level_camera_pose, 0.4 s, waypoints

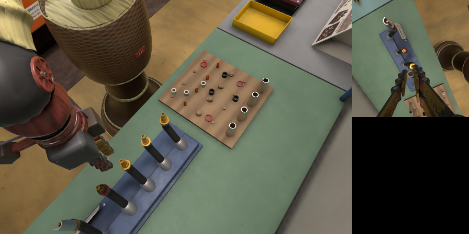R -172 445 125, 0 100 1, -47 -1 88, 16. Camera 711, -4 90 44, 100 5 0
R457611281500600501453499588016

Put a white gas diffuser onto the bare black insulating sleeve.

R447625270500600501458499591011
